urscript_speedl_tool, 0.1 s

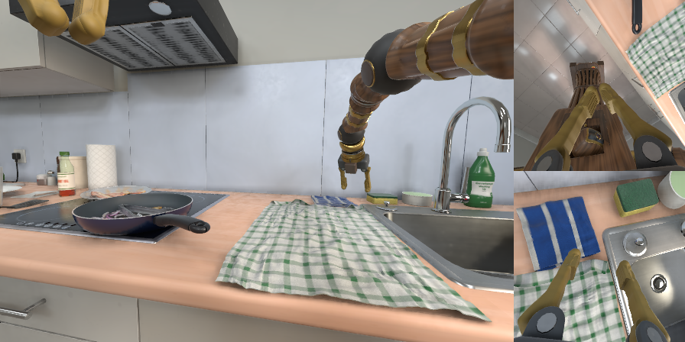R 349 112 715, 32 84 43, 79 1 -61, 60. L -136 -95 155, 2 99 13, 58 -12 80, 3. Camera 1098, 0 9 100, 100 -1 0

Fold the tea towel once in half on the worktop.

speedl(in_tool([-0.053, -0.008, 0.020, 0.22, -0.21, -0.44]), a=5) # right
rq_move(142) # right
speedl(in_tool([0.000, 0.000, 0.000, 0.00, 0.00, 0.00]), a=5) # left
rq_move(238) # left
